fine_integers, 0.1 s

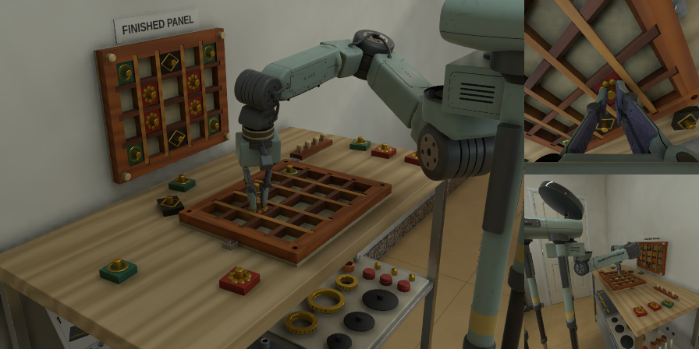R 587 140 51, 12 -11 -99, 65 76 0, 12. Base. Camera -95 995 548, 57 -73 -38, -79 -61 -3
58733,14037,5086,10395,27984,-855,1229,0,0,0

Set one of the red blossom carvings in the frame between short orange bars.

58656,14102,4987,10402,27996,-875,2348,-25,0,0
